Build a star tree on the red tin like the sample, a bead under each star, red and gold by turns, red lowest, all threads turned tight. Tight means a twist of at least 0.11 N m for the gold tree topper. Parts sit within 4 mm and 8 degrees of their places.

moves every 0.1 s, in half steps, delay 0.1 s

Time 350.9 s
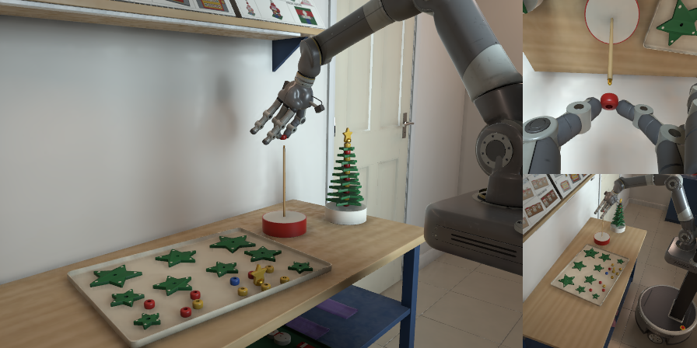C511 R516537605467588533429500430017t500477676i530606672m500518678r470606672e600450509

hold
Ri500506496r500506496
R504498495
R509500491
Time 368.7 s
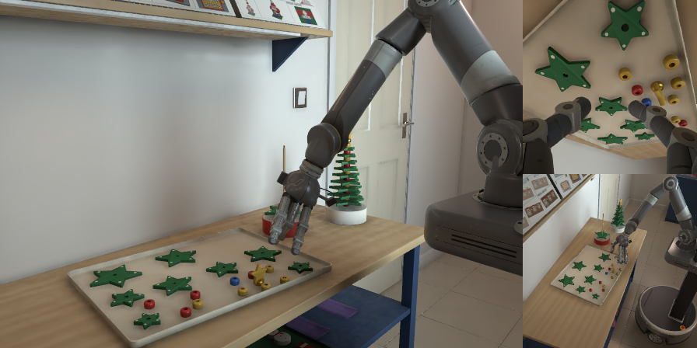C511 R507596524453588497508500400047t500464676i530625657m500534678r470624657e600456518

R488542474500494500500
R497536492
R500520500
hold
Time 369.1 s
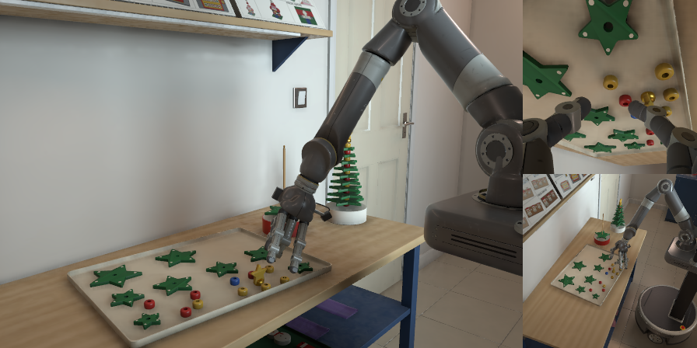C511 R505605519454588495512500401047t500464676i530625657m500534678r470624657e592461520

hold
hold
R498516499t500504500m500496500
R496532498t500505500m500495500
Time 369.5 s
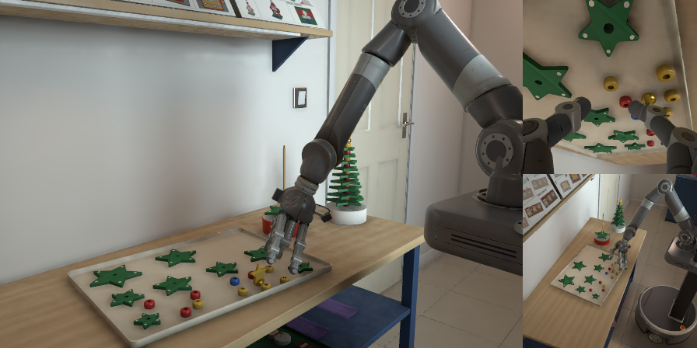C511 R505605519453588495512500401046t500464676i530625657m500534678r470624657e591461520

R495538497m500495500
R496532498t500505500m500495500
R500522500t500505500m500495500
R498514499t500505500m500495500
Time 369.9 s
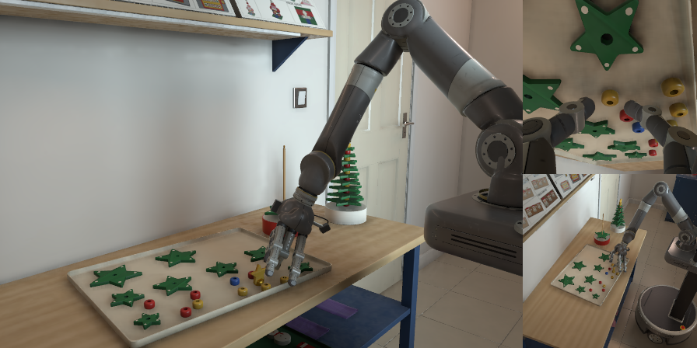C511 R504613519454588495512500401034t500470676i530625657m500528678r470624657e587466523

R500510500t500505500m500495500
Rt500505500m500495500
Rt500504500m500495500
R501502498t500505500m500495500
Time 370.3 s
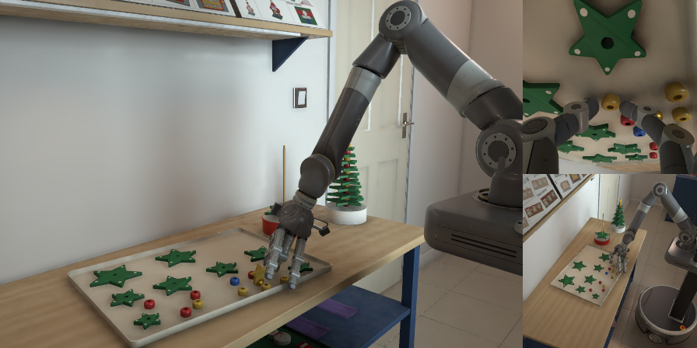C511 R504614519453588495512501401024t500474676i530625657m500522678r470624657e585467523

Rt500505500m500495500
Rt500505500m500495500
Rt500503499i500499501m500497499
Rt500506497i500495504m500491496r500495504
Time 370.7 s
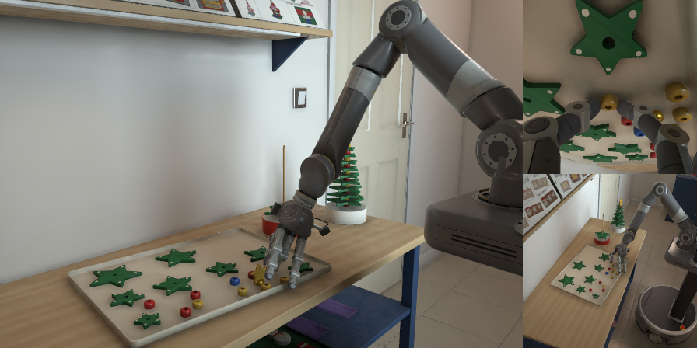C511 R504614519453588495512501401019t500476677i530625657m500518679r470624657e585467523

Rt500510496i500493506m500486494r500493506
Rt500511496i500493506r500492506
R501500498i500492506m500487495r500492506
R501486498i500492506r500492506
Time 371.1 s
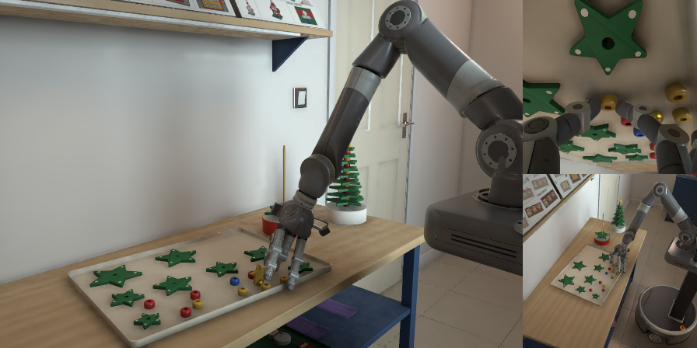C511 R504614519453588495512501401017t500476676i530618663m500517678r470617663e585467523

R500466500t500509497i500492506m500489496r500492505
R504442511t500506499i500492505m500493498r500492505
R505426522t500505499i500493504m500495498r500492505
R506416538500506500500i500496502m500494498r500493504
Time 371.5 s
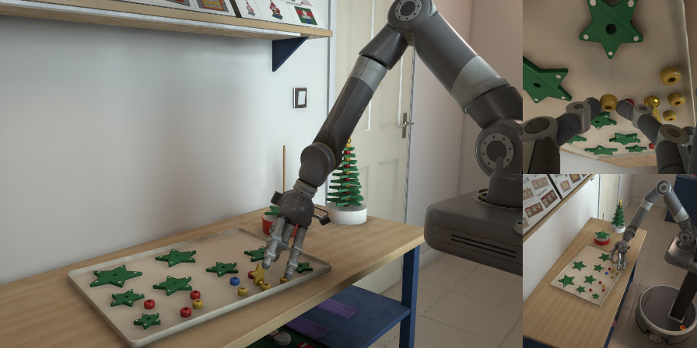C511 R504605521453588495512501401017t500477676i530607670m500518678r470607670e590463521

R507414550498514499500t500506498i500495503m500491497r500492504
R508414557498518499500t500507498i500494503m500489496r500493503
R508418562499522502500t500508497i500494503m500488495r500495503e541462460
R509420564499524502500t500509497i500495502m500487495r500497502
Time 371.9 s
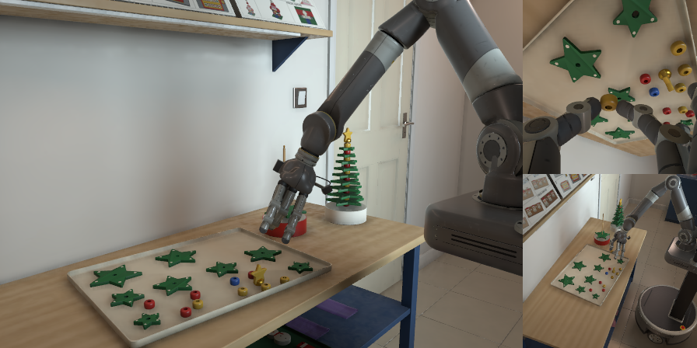C511 R506586532453588500500500400017t500477676i530601674m500518678r470598674e602453515

R509422564500526500500i500495502m500486494r500498501
R509422569500528500500t500509497r500498501
R509424569500530500500
R511426570500532500500m500486495
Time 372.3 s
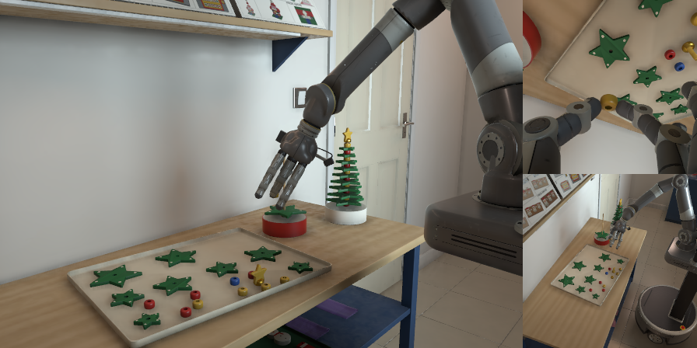C511 R508568547454588509480500402017t500477676i530596676m500517678r470595676e608446505

R511426570501532498500
R510428571501530498500
R511430574500530500500
R512432577500530500500t500506498i500499501m500490497r500499500
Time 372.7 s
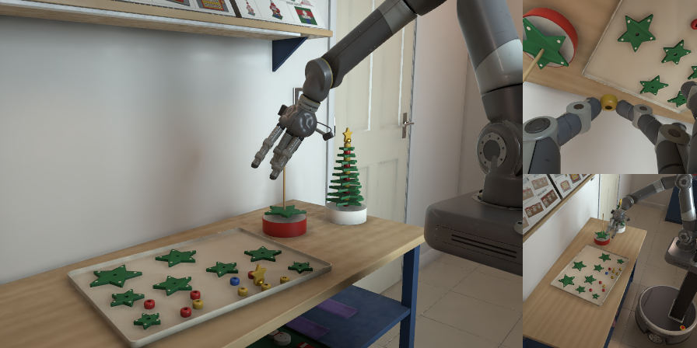C511 R511552563458588520457500410017t500477676i530595676m500517678r470595676e609443497

R511434579501530498500t500507497m500489496
R510440580501528498500t500508497m500487495
R512448586502524501500t500509497m500485494
R514464591502520501500t500508497m500488495
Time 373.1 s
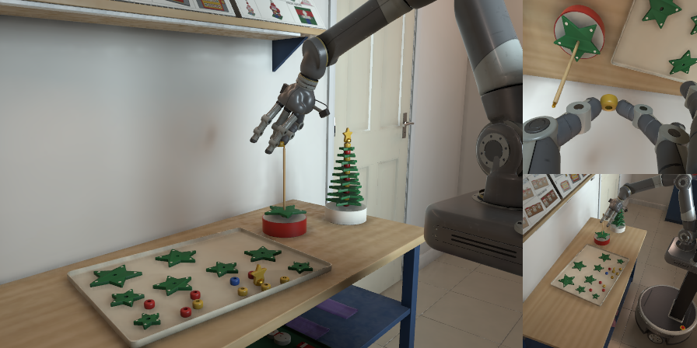C511 R514538580463589528439500421017t500477676i530595677m500518678r470594676e607443497

R515480589500518500500t500505498m500492497
R511496579500512500500t500504499i500502499m500493498r500503499
R510506562503508499500i500504498r500505498
R507512541t500505499i500503498m500491497r500503499
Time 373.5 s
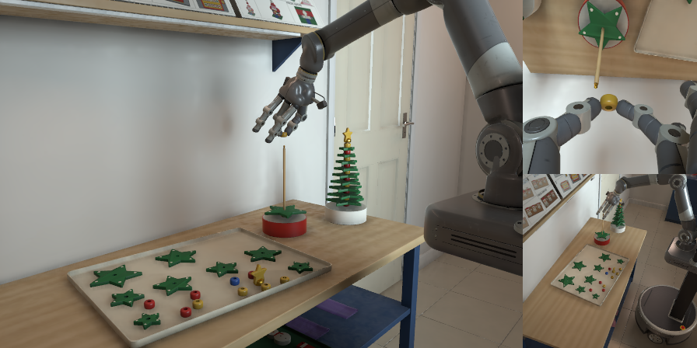C511 R517535599467589532430500429018t500477676i530595676m500518678r470595676e605447505

R503516521i500503498m500493497r500502499
R502510510t500504499m500494498
Ri500503499r500503499
Ri500503499r500503498
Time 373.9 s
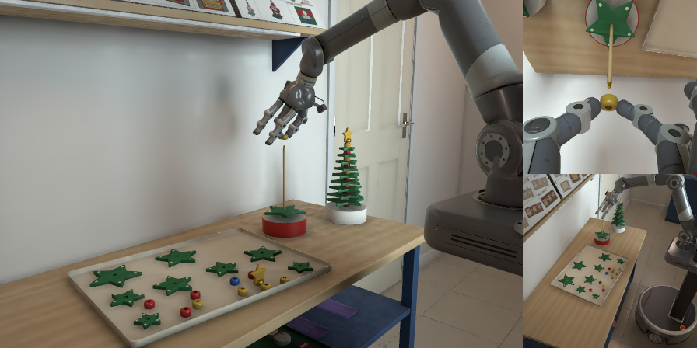C511 R518537604467588533429500429018t500477676i530599674m500518678r470598675e603450509

Rr500503498
R500504500
R500514500
R500524500i500501499
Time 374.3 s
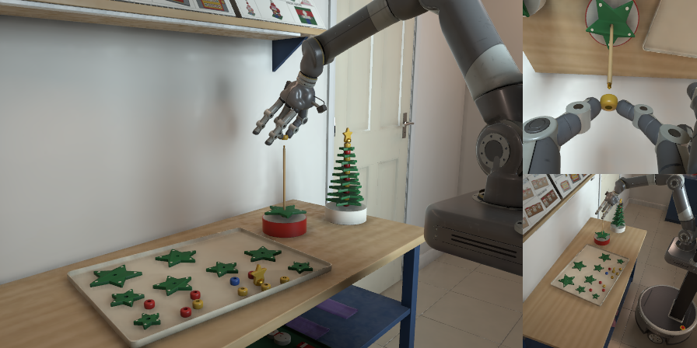C511 R518538604467588533429500429018t500477676i530601673m500518678r470602673e603449509

R500524500
R500518500
R501514498
R501514498
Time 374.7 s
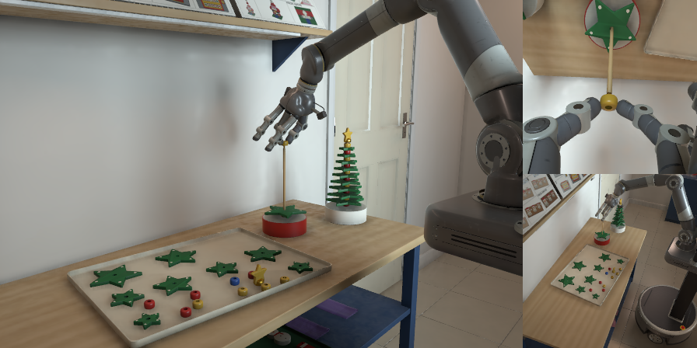C511 R518542604467588533429500429018t500477676i530602672m500518678r470602673e603450510

R500514500
R500516500
R500530500
R500548500
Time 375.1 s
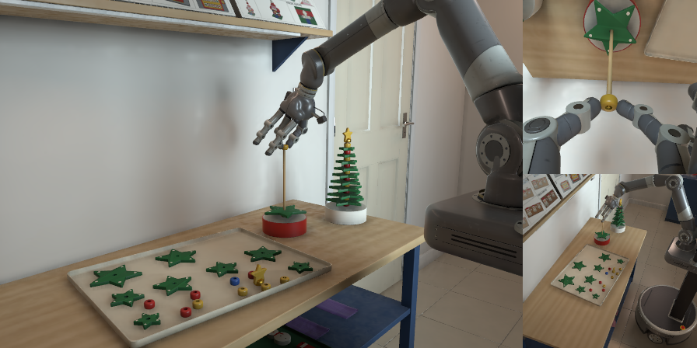C511 R518546603467588534429500429018t500477676i530602672m500518678r470602672e603451511

R500566500t500505498m500493497
R500574500t500506498i500498501m500491497r500498501
R500580500t500507498i500496502m500490496r500496502
R501584498i500495503m500488496r500495503
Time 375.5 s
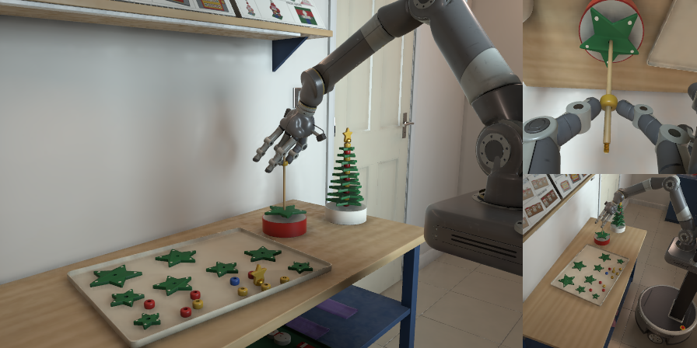C511 R518561604467588533429500429017t500477676i530601673m500518678r470601673e600454515

R503584499t500509497i500495503m500487495r500495502
R503582499m500486495r500497502
R500582500i500497501r500498501
R500578500
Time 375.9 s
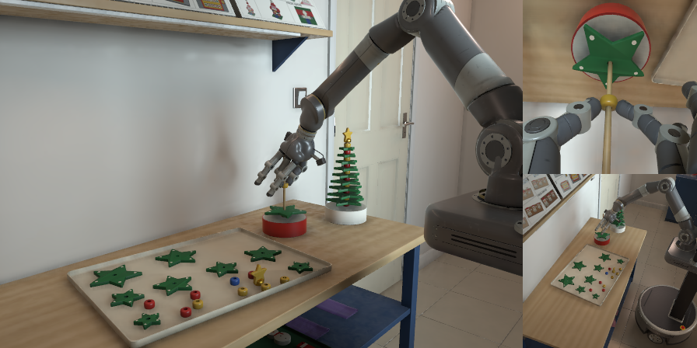C511 R518579604467588533429500429017t500477676i530596676m500517678r470596676e596460522

R503568499
R503554499
R501538498
R500526500
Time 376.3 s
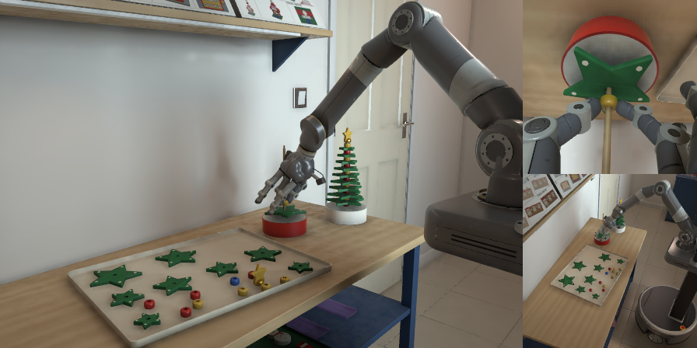C511 R518594604467588533429500429017t500477676i530594676m500517678r470595676e592467527

R503514499
hold
hold
R500500500t500507497m500489496
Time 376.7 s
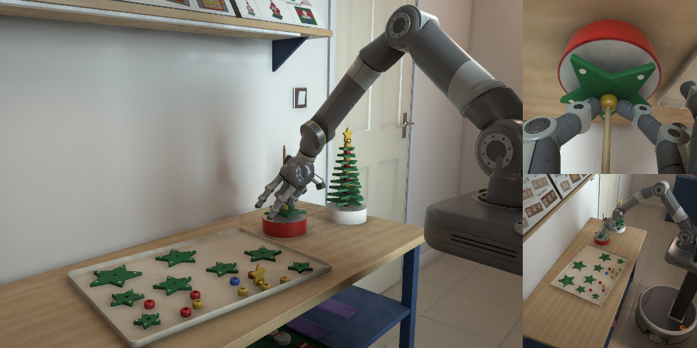C511 R518596603467588534429500429017t500477676i530594676m500517678r470595676e591468528

Rt500502499m500496499
Rt500499500m500501500
R502500501t500498500m500502500
Rt500497500m500503500
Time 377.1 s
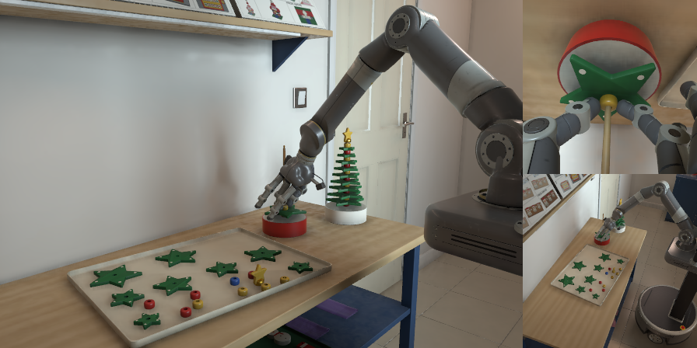C511 R518596603467588533429500429020t500476676i530594676m500519678r470595676e591468528

R500500500t500496500m500504500
Rt500487500i500514493m500513500r500514492
Rt500486500i500517491r500517491
Rt500487500i500517490r500516490
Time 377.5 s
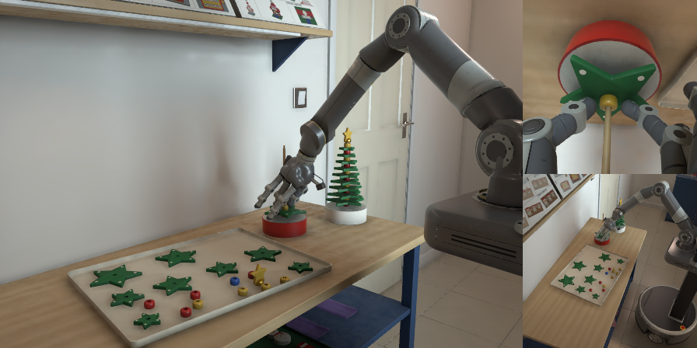C511 R518596603467588533429500429036t500468676i530602673m500527678r470602672e591468528

Rt500495500i500516489r500515490
R504490495t500494500i500513490m500508500r500513490
R511472490t500490500i500509493m500513500
R526462473t500492500i500505496r500503497
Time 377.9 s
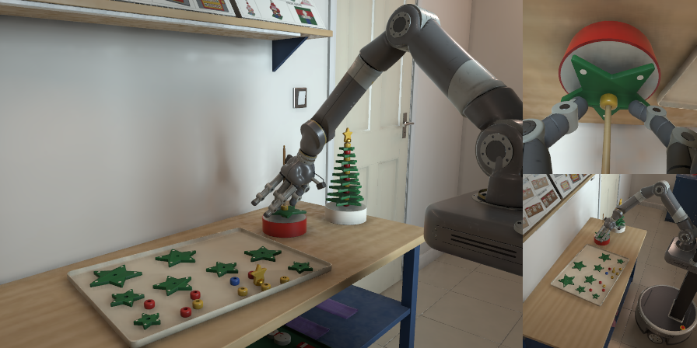C511 R518595603467588534429500429054t500459676i530621660m500536678r470622660e591468527

R546470451500498500500m500507500r500505496
R533480431499494502500
R492488419499494502500r500503497
R454496416500494500500
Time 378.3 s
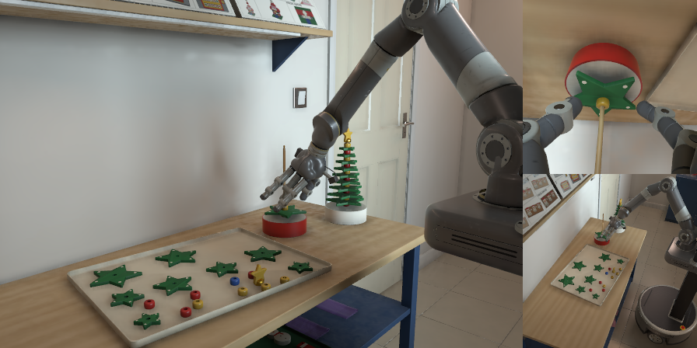C511 R525589591465588533431500428069t500452676i530624658m500545678r470624657e598459520

R432500421502494501500
R425502431502494501500
R420500435502492501500
R417500438500492500500
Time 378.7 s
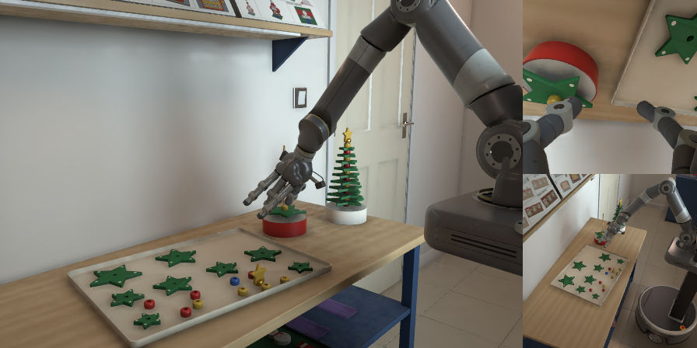C511 R510589574463587532435500424070t500452676i530624658m500545678r470624657e588456510

R416500440502492501500
R415502442501490503500
R415502442501490503500
R416502444501490503500e447516462
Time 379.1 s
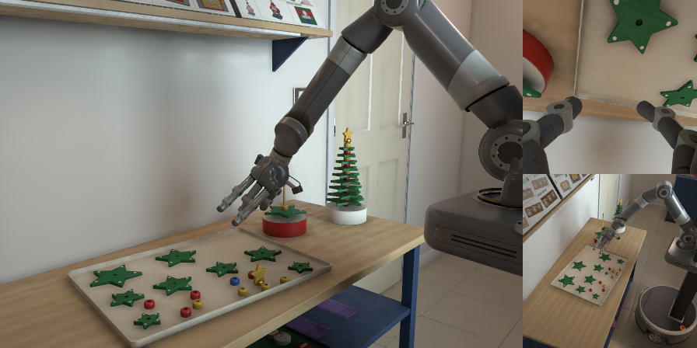C511 R491589561460587530440500420070t500452676i530624658m500545678r470624657e577458503

R414502443503490504500e447518462
R413502441504492502500e453522469
R414502443502492501500e457524470
R414502443501490503500e457526470
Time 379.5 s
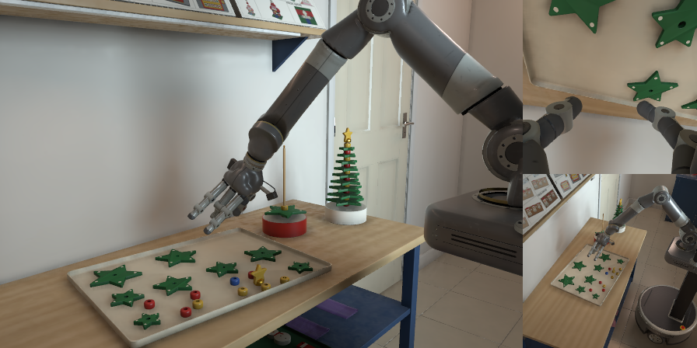C511 R471589548457586529445501416070t500452676i530624658m500545678r470624657e566462496

R414502443501490503500
R414502443503490504500
R415502442503492504500
R417502442500492504500
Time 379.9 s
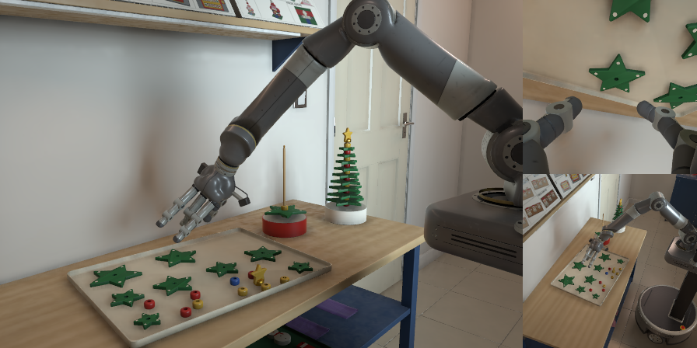C511 R452590536454585526452501412070t500452676i530624658m500545678r470624657e556468489

R416504444500492504500
R415508446501492503500
R412510442501492503500
R416512444501494503500
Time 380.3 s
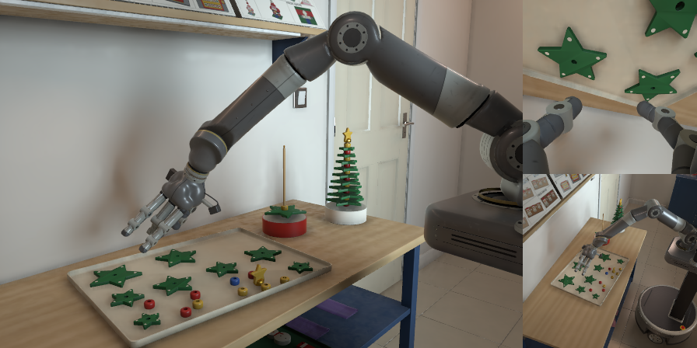C511 R433591523451584524457500410070t500452676i530624658m500545678r470624657e547478484

R419516446501494503500
R428526452501494503500
R443536462
R463538476501498503500
